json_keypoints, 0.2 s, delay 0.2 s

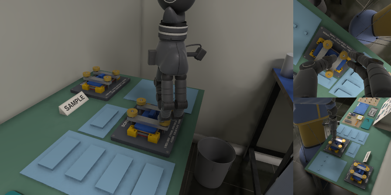R 442 91 891, -1 0 -100, -95 30 1, 30, tips 0 -27 176, 15 25 177, -15 25 178. Camera 114 341 1157, 75 -44 -50, -49 -87 4
{"arm": {"points": [443.5, 91.1, 1011.5, 466.1, 84.1, 891.2, 418.6, 98.9, 891.7], "thumb": [0.0, -26.9, 176.4], "index": [15.2, 25.3, 177.4], "middle": [-15.2, 25.4, 177.7]}}

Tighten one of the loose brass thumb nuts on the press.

{"arm": {"points": [465.3, 93.0, 1015.2, 487.8, 103.9, 895.1, 441.0, 82.3, 895.4], "thumb": [0.0, -27.9, 176.8], "index": [15.2, 26.4, 177.2], "middle": [-15.2, 26.3, 177.7]}}
